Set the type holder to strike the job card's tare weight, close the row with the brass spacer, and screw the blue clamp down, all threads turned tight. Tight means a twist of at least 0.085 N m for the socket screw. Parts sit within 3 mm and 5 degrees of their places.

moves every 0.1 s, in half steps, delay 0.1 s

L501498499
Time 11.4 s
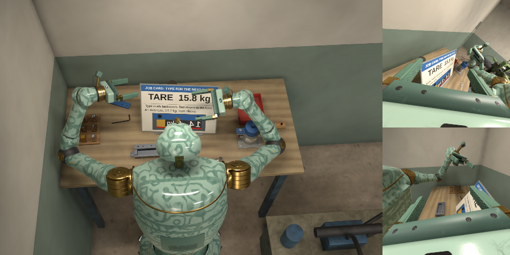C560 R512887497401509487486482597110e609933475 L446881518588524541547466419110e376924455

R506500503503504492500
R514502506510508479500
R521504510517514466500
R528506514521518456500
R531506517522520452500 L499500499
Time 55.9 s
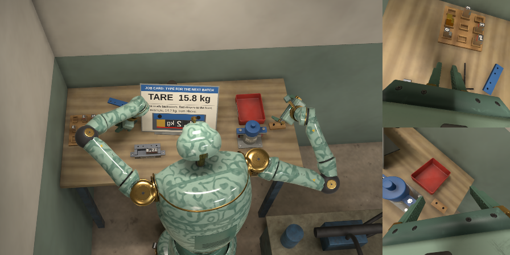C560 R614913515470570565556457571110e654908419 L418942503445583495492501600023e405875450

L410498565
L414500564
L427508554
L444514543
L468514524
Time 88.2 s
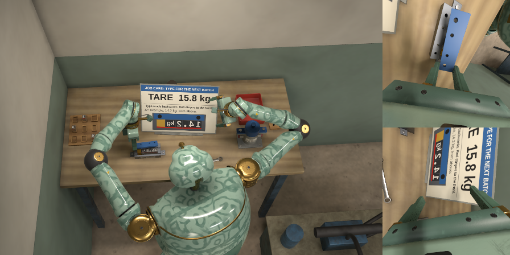C560 R537914506455580539472446579110e628898477 L446942475502594467515467407032e417878427

L506508497
L500502497
hold
hold
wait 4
L499504513499502499500
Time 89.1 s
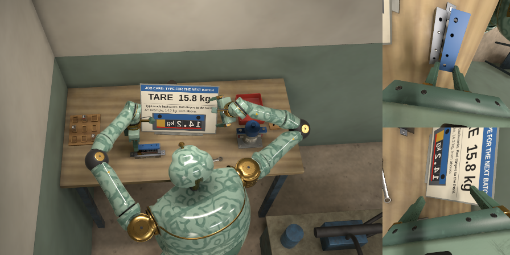C560 R537914506455580539472446579110e628898476 L447944475503594466508466406032e417880428

L497510525
L499516524
L499516516
L500516506
L500512500
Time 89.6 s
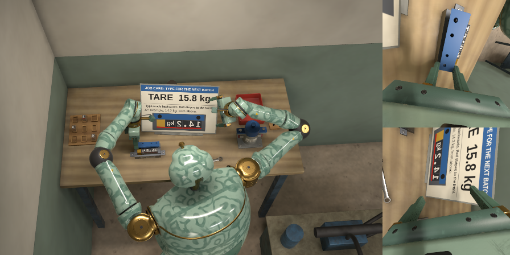C560 R537914506455580539472446579110e628898477 L446947480503594466507466406032e421882431

L500508500
L500506500
L501506499
L500506497500500497509
hold
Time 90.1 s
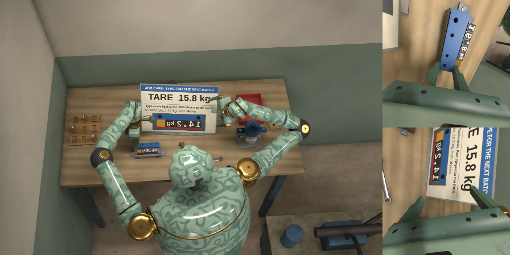C560 R537914506455580539472446579110e628898477 L446950480503594466507466406032e421884432

hold
L499498499
L496498499
L493500499
L490500499
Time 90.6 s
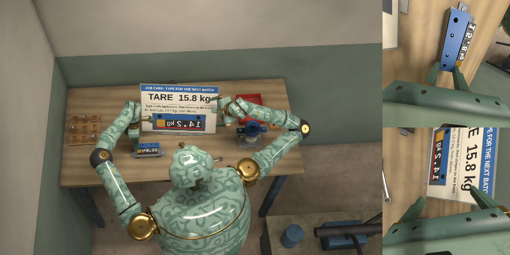C560 R537914506455580539472446579110e628898476 L446951480504594466507466406032e420885431

L490498499
L492498497501500501500
L494500497511500503500
L497504497521500504500
L499502499528500503500
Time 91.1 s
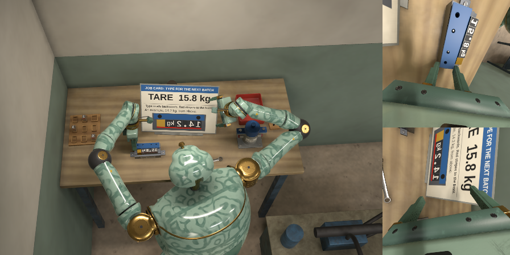C560 R537914506455580539472446579110e628898476 L444951480503595469507469405033e418884430

L500502497530500501500
L501502499530500501500
L501502499524500501500
L501502499517500500500
L501502499511500500500
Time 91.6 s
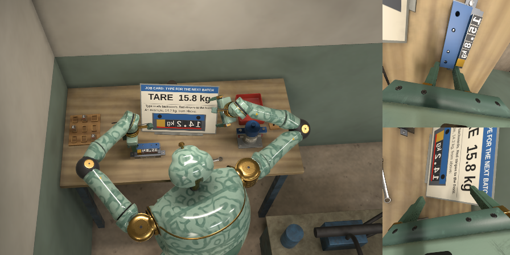C560 R537914506455580539472446579110e628898476 L444952479501600494508494400033e408885421

hold
hold
hold
L500500500500500500510
L499500499500500500508
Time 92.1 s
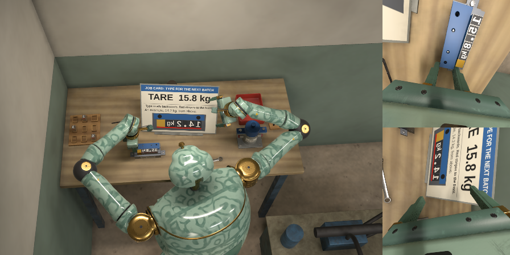C560 R537914506455580539472446579110e628898476 L444952479501600499508499400032e406885419

hold
hold
L501498499
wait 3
R524480501496506504493 L499468493500498500500
R548458505490514507483 L493442482501494499500
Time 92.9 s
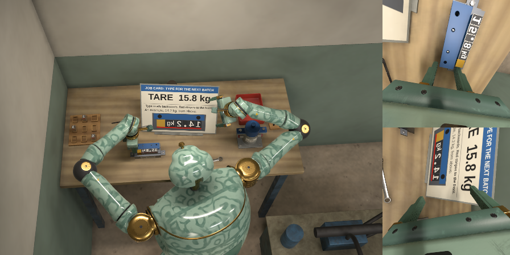C560 R537914506455580539472446579110e628898476 L444952479501600499508499400040e406885419

R568442505487520510500 L483454449506484497500
R575440507486524511488 L470486417510474496500
R586456510482528513500 L460504401511468494500
R596476511480530514487 L461506400510466493500
R605492511480532514500 L463508398508466491500
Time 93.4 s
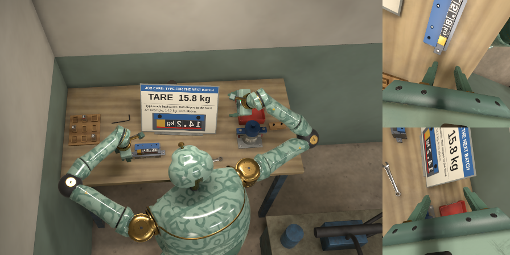C560 R557901509454581537495456590069e636897465 L437945462504600507528506404040e395882402

R603498512480532514487e531510429 L461508400508466491500
R603500512479532516500e522510438 L457510401508466491500
R603500512479534516488e517510446 L453510403508466489500
R605502511479534513500e513504453 L443508410508466489500
R599506511480532511492 L433508417508466489500
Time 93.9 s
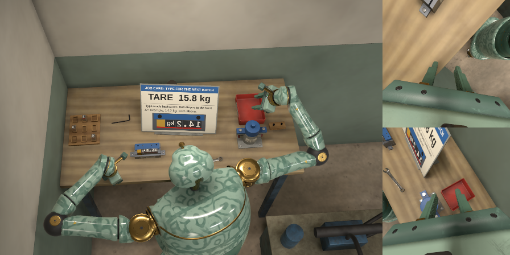C560 R584900512453581536528476593043e644899447 L426947436509598518557510418040e385890367

R585532511482526510500 L428506423507468487500
R571564508486522509496 L428506420506468489500
R554586505489518506500 L436508414506470489500
R541594504492514503495e504524459 L444510405506472489500
R535596504493512504500e501526467 L454510401504474487500
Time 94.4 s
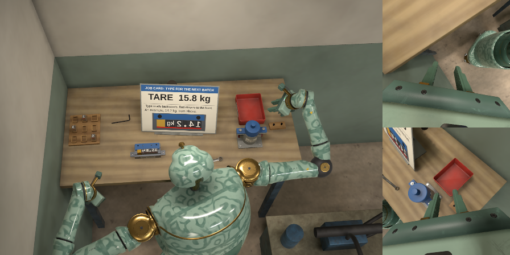C560 R604915515453582534548492587026e646901434 L408949414513595529578508439040e394903330

R535596504493510504496e501524467 L467510400504474487500
R537596503494510503500e500522472 L484510397504472487500
R534594503494510503500e499520484 L500510395506472486500
R525582500494508503500e499518487 L511510409504476487500
R516566501496506501500e499514496 L517508429503482489500
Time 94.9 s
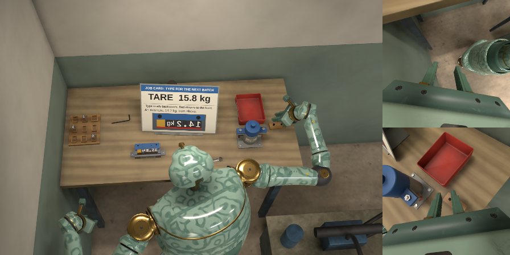C560 R612940516452582533556499583022e646908427 L403951387516591538592501460040e419913303

R508540500 L514504455500488492500
R503518500 L507502479
L501502493499498499500
hold
hold
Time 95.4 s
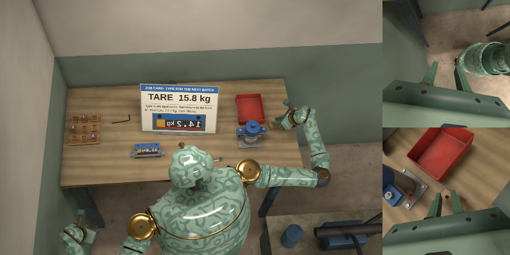C560 R614948516453582533558500582022e646910426 L406952379517590540594496467040e433915296

hold
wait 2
R499510499
R496522499
R496524499
R499520499
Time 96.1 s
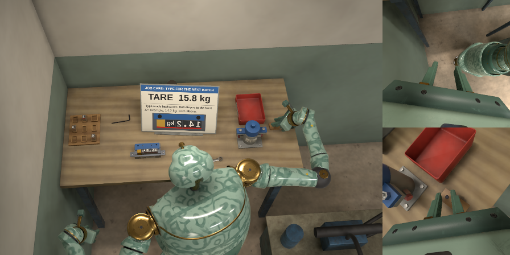C560 R613951516453582533558500582022e646910426 L406952379517590540594496467040e433915296

R501514499
R501510499
R500506500
hold
hold
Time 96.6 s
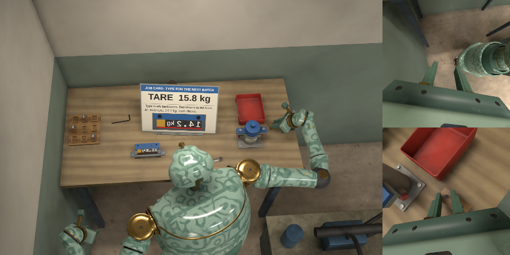C560 R613954516453582533558500582022e646911425 L406952379517590540594496467040e433915296

R500500500500500500478
hold
hold
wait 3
R500466500e500498500
R499432499e501488504
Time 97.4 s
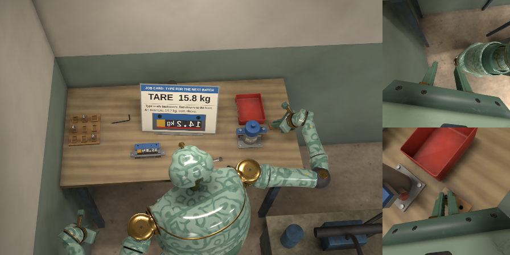C560 R613954516453582533558500582009e646911425 L406952379517590540594496467040e433915296

R489408492497500500500e503478503 L500498500
R479400485494498503500e503474508
R465402476490498507500e501476516
R453404470487496510500e501478516
R449404466486496511500e500478523
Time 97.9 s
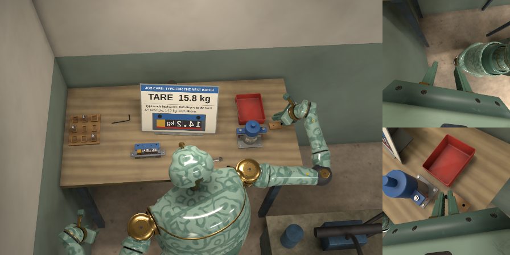C560 R608929512451582529557506582009e646905428 L406952380517590539594496467040e432915296

R448406465486496511500e499480530
R448404465486496511500e497482537
R448404465487494510500
R446404466487494510500
R442410465486494511500
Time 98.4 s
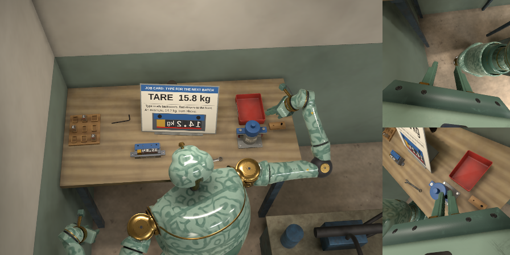C560 R594904502443580517553520582009e646899438 L406952379517590540594496467040e432915296

R428432459484494513500
R415458452483492514500e490506547
R404484449483490514500e490512541
R398504450484490513500e492510531
R395514455487488513500e490508533
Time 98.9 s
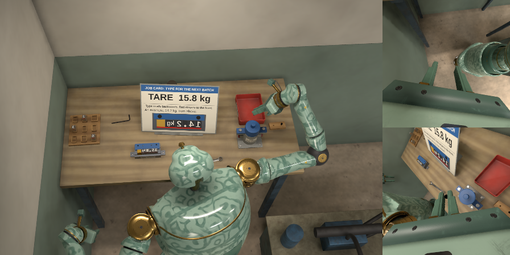C560 R576891492435576504546535582009e643899447 L406952379517590539594496467040e433915296

R395512458490488513500
R394508462493486510500
R390506467496486507500
R390502472499486507500
R391498476503484506500
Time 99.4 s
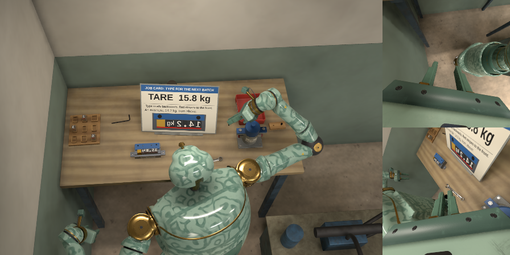C560 R548894481430571490534545583009e639898460 L406952379517590539594496467040e432915296

R390496481506484506500
R387494486507484504500
R387490489511482503500e404472594
R388488493513482501500
R388486496516482501500
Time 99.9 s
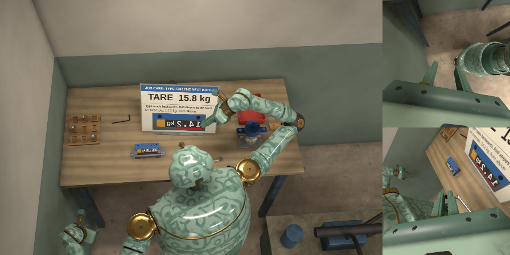C560 R519893477431570483520541589009e619893485 L406952380517590539594496467040e432915296

R388486499516482501500
R391490502517482500500
R393502503518480499500
R400530505518482499500
R410556506518484499500
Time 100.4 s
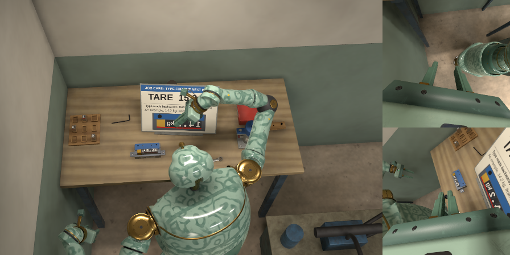C560 R488892477435574481502526597009e584884501 L406952379517590539594496467040e432915296

R422574507516484499500
R428584507514484497500e438522512
R429588509514486497500e441524509
R429590509516486499500e438526506
R431590507516486499500
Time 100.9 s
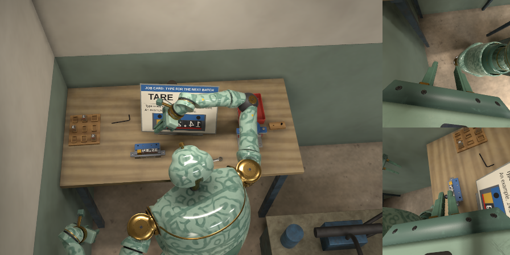C560 R470910478439577482490514598009e570889503 L406952379517590539594496467040e432915296

R431586507514486497500
R432588509514484497500
R435588509514484497500
R451580507510488499500
R467568504507494499500
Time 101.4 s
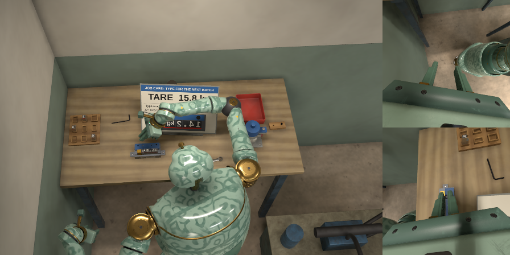C560 R450935480444582483475502597009e550899502 L406952379517590539594496467040e433915296

R484544501506498500500
R494520503
R500508500
hold
hold
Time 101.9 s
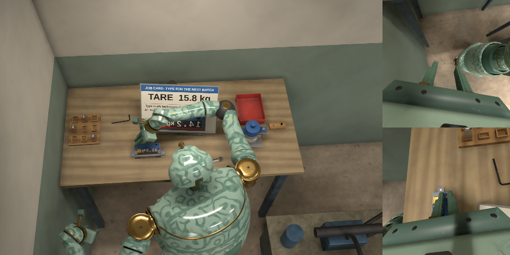C560 R447943481445582485473500596009e548901502 L406952379517590540594496467040e433915296

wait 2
R501506499
R501512499
R501514499
R501512499
R501510499
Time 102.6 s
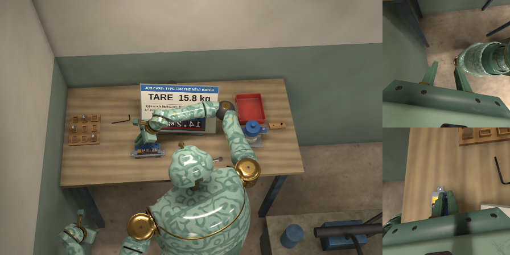C560 R447945481445582485473500596009e548903502 L406952379517590540594496467040e432915296

R501508499
hold
hold
hold
R501504499
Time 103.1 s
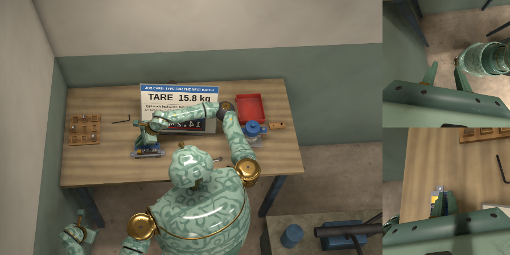C560 R447947480445582485473500596009e548904502 L406952379517590540594496467040e432915296

R501510499
R504512499
R504510499
R503514497
R503520497
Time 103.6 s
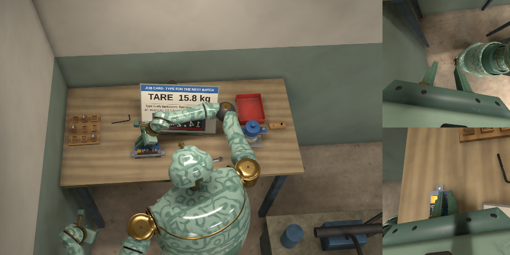C560 R447948480444581485473499596009e549905502 L406952379517590540594496467040e433915296

R503524497
R504530496
R506532497
R504536496
hold
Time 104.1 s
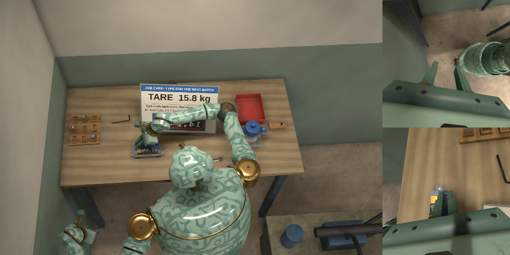C560 R447948480442580485473498596009e550906502 L406952379517590540594496467040e432915296

hold
R504534496497498492510
R504534496497498492508
hold
hold
hold
